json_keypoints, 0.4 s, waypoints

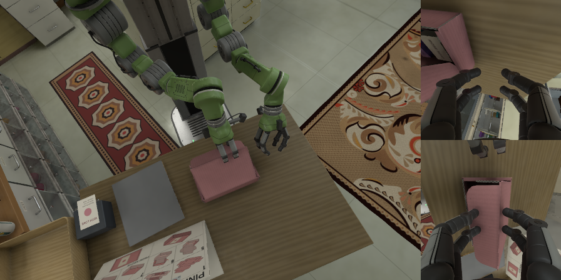R 595 14 1056, 34 0 -94, 94 0 34, 41, tips 18 -28 146, 18 29 147, -18 29 146, -18 -28 146. L 627 178 980, 54 -20 -82, 2 97 -23, 35, tips 19 26 147, 18 -25 147, -18 -26 147, -18 25 147. Base. Camera 837 -42 1771, -39 2 -92, 37 92 -13
{"right": {"points": [554.3, 13.8, 1168.7, 565.8, 13.7, 1045.5, 623.3, 13.7, 1065.9], "thumb": [18.3, -28.4, 146.5], "index": [18.4, 28.6, 146.7], "middle": [-18.4, 28.8, 146.2], "ring": [-18.4, -27.7, 146.1]}, "left": {"points": [562.7, 202.3, 1077.9, 627.5, 204.9, 973.3, 626.6, 151.3, 985.8], "thumb": [18.6, 25.6, 146.6], "index": [18.4, -25.5, 146.8], "middle": [-18.4, -25.6, 146.7], "ring": [-18.4, 25.4, 146.8]}, "base": [0.0, 0.0, 0.000]}

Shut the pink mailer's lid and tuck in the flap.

{"right": {"points": [554.0, 14.2, 1168.4, 565.6, 14.2, 1045.1, 623.3, 14.3, 1065.7], "thumb": [18.3, -28.4, 146.4], "index": [18.4, 28.9, 146.8], "middle": [-18.4, 28.9, 146.2], "ring": [-18.4, -27.7, 147.1]}, "left": {"points": [649.0, 230.1, 1052.5, 684.2, 193.3, 940.4, 684.8, 146.2, 969.8], "thumb": [18.7, 25.4, 146.6], "index": [18.4, -25.8, 146.7], "middle": [-18.4, -25.6, 146.6], "ring": [-18.4, 25.7, 146.8]}}
